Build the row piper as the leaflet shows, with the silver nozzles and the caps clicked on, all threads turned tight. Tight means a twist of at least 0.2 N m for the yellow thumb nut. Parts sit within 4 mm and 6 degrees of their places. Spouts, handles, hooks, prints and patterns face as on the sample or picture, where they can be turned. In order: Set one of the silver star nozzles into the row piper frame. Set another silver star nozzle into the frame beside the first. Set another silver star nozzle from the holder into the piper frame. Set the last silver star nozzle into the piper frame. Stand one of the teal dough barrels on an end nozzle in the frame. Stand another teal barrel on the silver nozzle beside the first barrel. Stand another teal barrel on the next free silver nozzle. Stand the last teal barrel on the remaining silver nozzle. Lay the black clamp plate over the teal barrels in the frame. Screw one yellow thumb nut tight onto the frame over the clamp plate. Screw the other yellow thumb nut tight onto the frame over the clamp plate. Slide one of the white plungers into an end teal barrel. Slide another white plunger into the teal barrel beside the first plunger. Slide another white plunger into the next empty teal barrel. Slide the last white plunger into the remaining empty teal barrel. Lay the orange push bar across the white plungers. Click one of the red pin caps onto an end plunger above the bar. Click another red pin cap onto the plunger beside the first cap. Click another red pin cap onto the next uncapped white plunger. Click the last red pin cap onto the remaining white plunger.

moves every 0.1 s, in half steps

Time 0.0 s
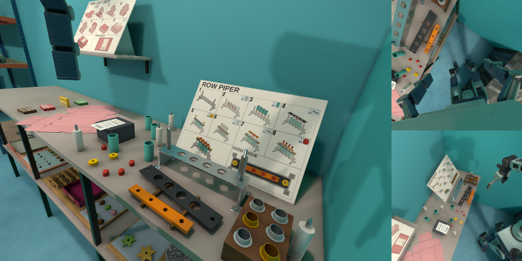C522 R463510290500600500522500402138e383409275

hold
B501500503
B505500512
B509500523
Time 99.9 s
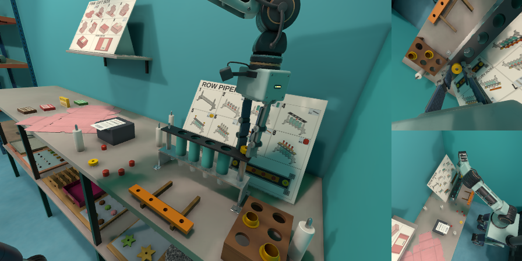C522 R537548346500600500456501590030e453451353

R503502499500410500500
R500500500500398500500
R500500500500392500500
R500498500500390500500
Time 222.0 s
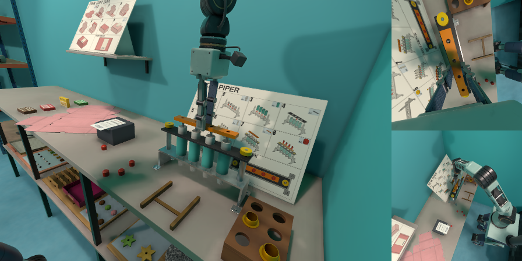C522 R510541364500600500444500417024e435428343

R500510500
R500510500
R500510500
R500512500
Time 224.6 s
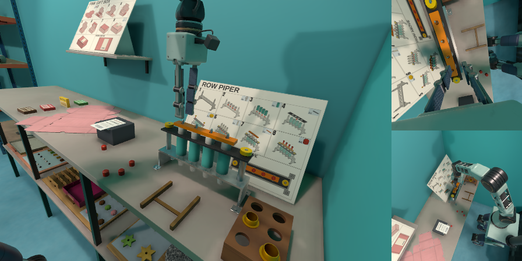C522 R492534368501600501444501417034e422419338

R402526522
R402532522
R407542520
R413550519
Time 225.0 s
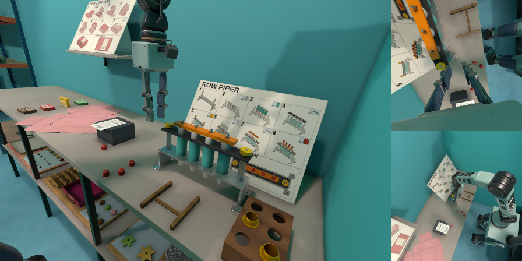C522 R471541372501600500444501417034e413416335

R420564518
R430574517499498502500
R443584513
R459590509
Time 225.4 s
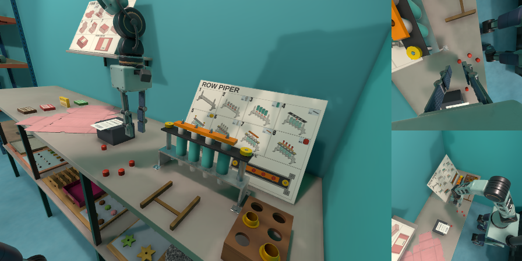C522 R456557376500600499445500417034e410419342

R472586505
R485574503
R495552502
R497532501
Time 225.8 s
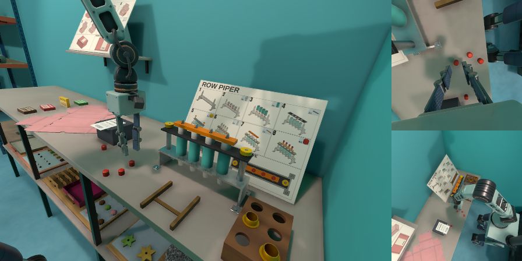C522 R452572376500600499445499417034e415427352

R500518500
R500510500
hold
hold
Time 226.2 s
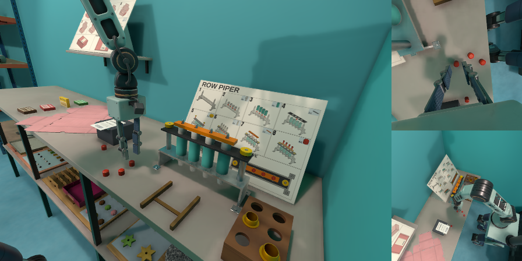C522 R452576377500600500445500417033e417428353

R500500500
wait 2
R500514500
R502530501
R502536501
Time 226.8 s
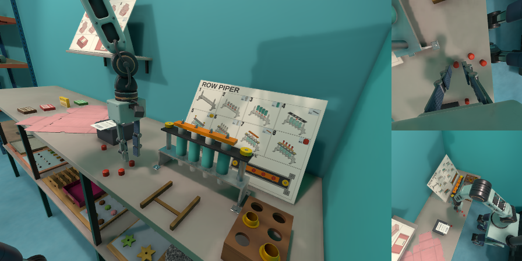C522 R452579377500600500445500417034e419430355

R502532501
R500522500
R499514502
R500506500
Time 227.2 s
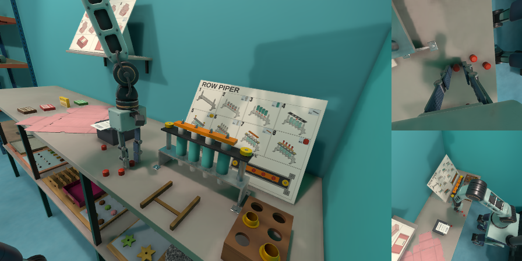C522 R452585377500600500445500417034e422434358

R500504500
hold
hold
R500500500500500500466
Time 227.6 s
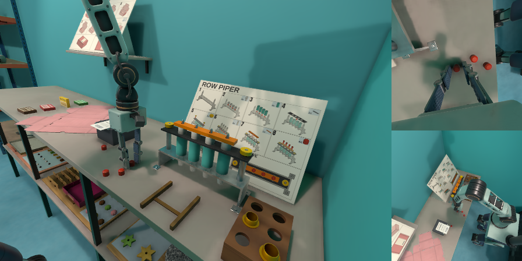C522 R452585377500600500445500417033e423434358

hold
hold
hold
hold
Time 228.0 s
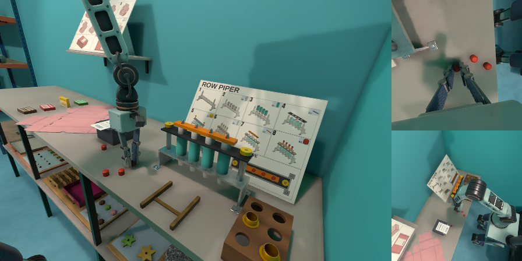C522 R452585377500600500445500417018e423434358

hold
R500496500
R500480500
R503460499
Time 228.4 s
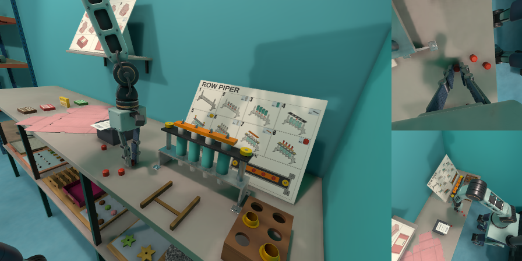C522 R452583377500600500445500417017e422433357

R508432498
R515412494
R526404489
R539406487
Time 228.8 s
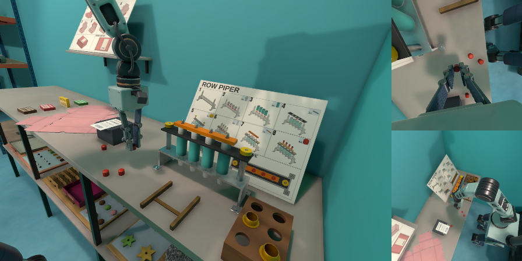C522 R454568376500600500445500417017e414423347

R554412484
R569420478
R580430473
R589442471
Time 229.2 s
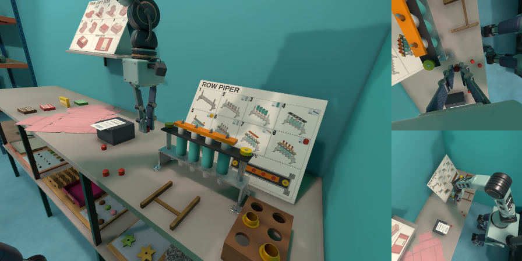C522 R469548371500600500445500417017e414417338

R596454470
R599462469
R599466469
R601466468
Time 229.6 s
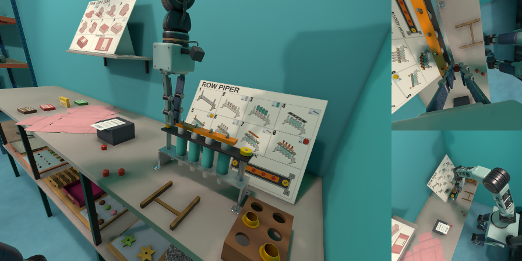C522 R490539365499600500445499417017e423419337

R601468468
R599470469
R599474469
R596484470
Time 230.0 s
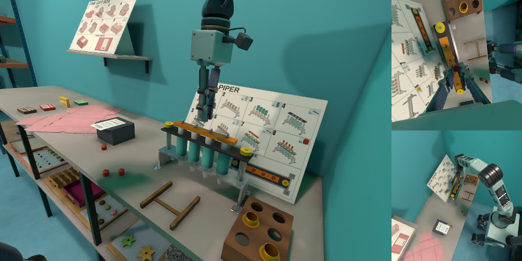C522 R512532358499600500445499417017e435425338

R579502477
R554518484
R530522491
R512518495
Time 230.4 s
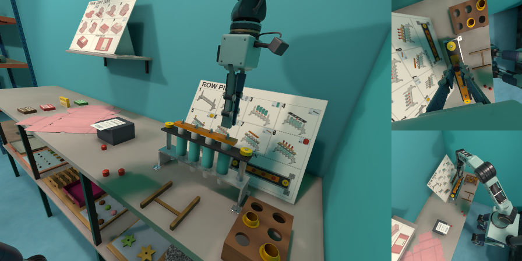C522 R525534354499600500445499417017e445432339

R503512499
R500506500
hold
R500500500
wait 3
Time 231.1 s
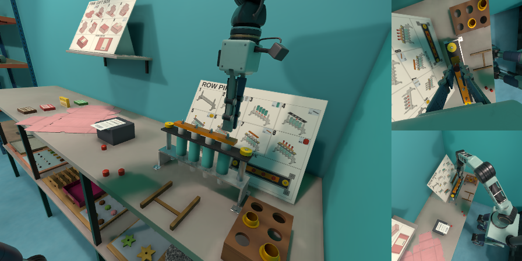C522 R525536353500600500445500417017e445432339

R500504500
R499508502
R499510502
R499510502
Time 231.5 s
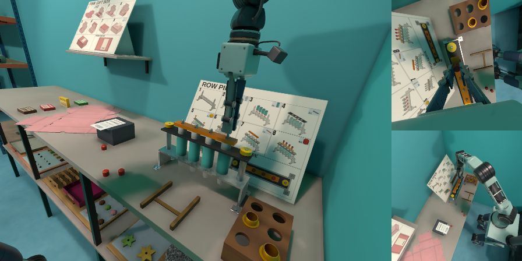C522 R525538354500600500445500417017e446433339

R500512500
R500510500
R500510500
R499510502
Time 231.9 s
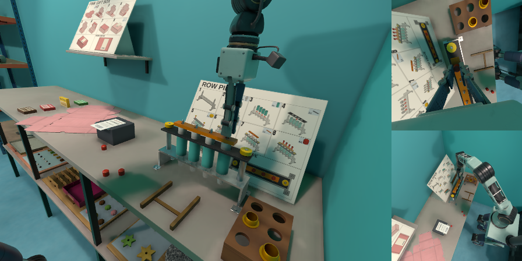C522 R525540354500600500445500417017e446433340

R500510500
R500508500
R500510500
R500512500
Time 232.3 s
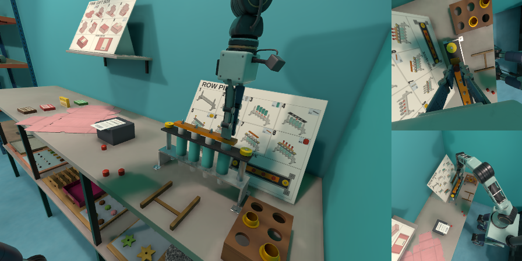C522 R525541354500600500445500417017e447434340

R500500500
hold
hold
hold
hold
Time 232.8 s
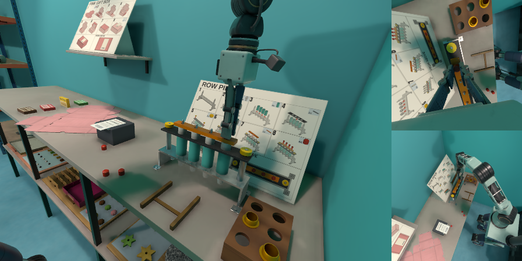C522 R525541354500600500445500417017e447434340

hold
R500502500
R500506500
R500510500
R500514500
R499518502500500500500
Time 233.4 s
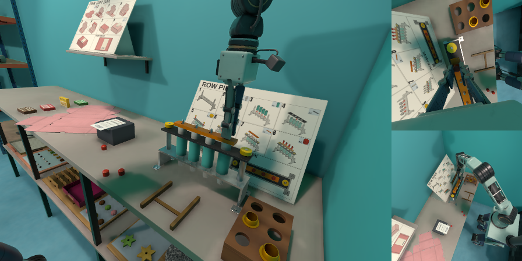C522 R525541354500600500445500417017e447434340

R499522502
R497528501
R498532499
R498534499
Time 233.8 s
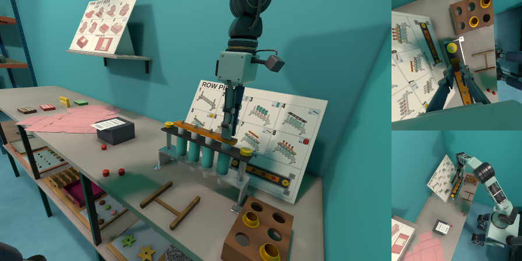C522 R525541354501600501445501417017e447434340

R504504502500500500500
R500504500499500502500
R500504500
hold
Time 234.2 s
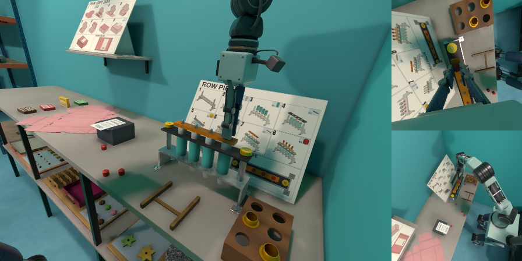C522 R526541354501600500445501417017e447434340

hold
hold
R500500500
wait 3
R500500500500500500512
hold
hold
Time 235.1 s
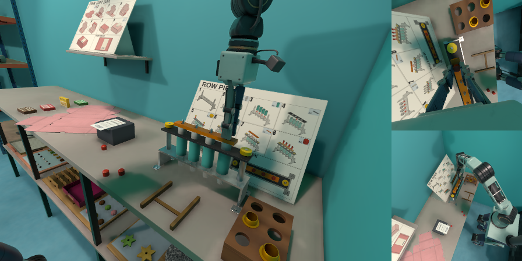C522 R526541354500600500445501417020e447434340

hold
hold
R500488500
R497470501499500502504
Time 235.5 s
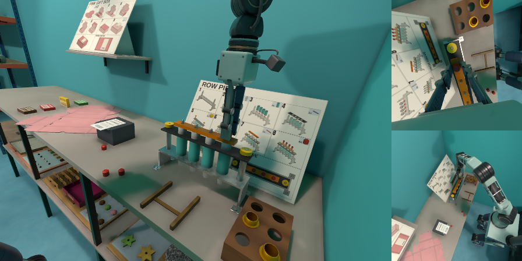C522 R525541354500600500445500417030e446433340

R487456502
R473450504
R448464504
R422490510
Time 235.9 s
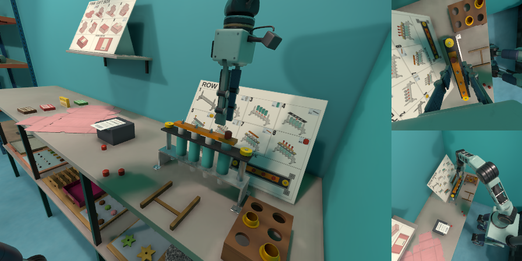C522 R519531355500600500445500417034e439427338

R407516513
R400534512
R401544510
R405546512
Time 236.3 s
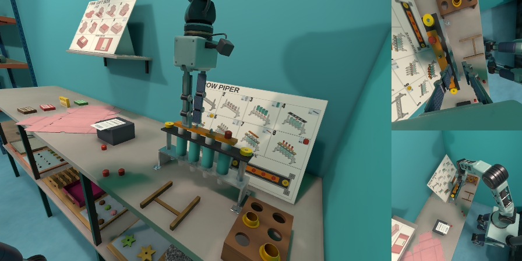C522 R498537357500600500445500417034e427420335

R406548515
R405548512
R407548511
R407550511
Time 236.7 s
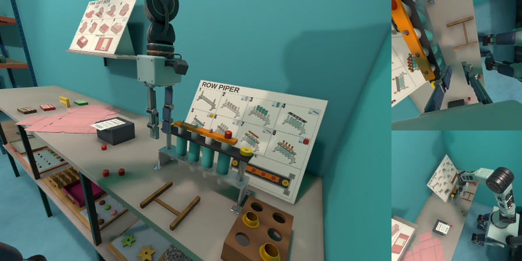C522 R477548360500600500445500417034e419417334

R409552512
R409556512
R416562509
R423570508
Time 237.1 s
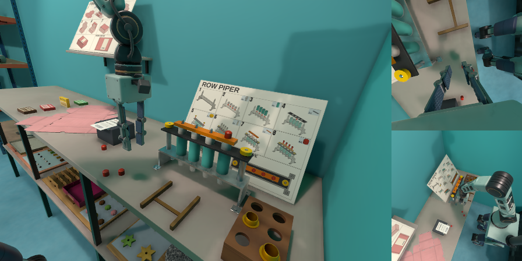C522 R457561362500600500445500417034e415418338

R443566508
R463558505501500503500
R480542503
R490526501
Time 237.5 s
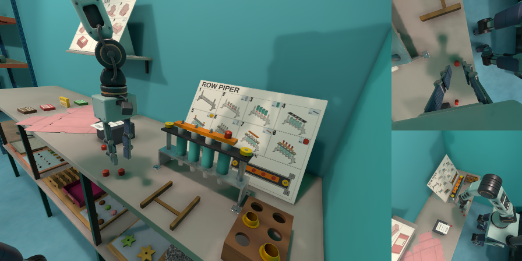C522 R448573364500600499445499417034e418423345

R497514501
R500510500
hold
R500500500
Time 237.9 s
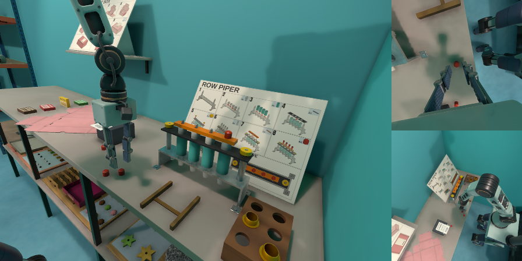C522 R448576364499600500445499417034e420424347

hold
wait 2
R499504502500496500500
R498510504500488500500
R499518502501480498500
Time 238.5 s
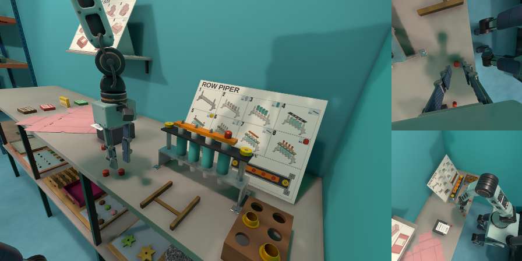C522 R448577364499600500450500414034e421425347

R500524500499478497500
R500528500498484499500
R501528503500490500500
R500524500
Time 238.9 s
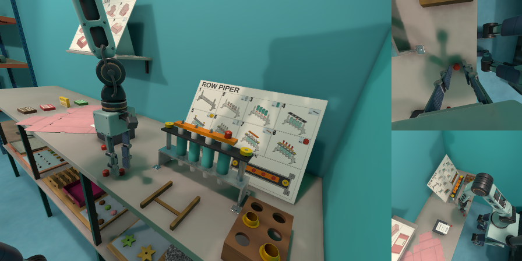C522 R448583364500600499459500409034e425428350

R500516500
R500510500
hold
R500502500
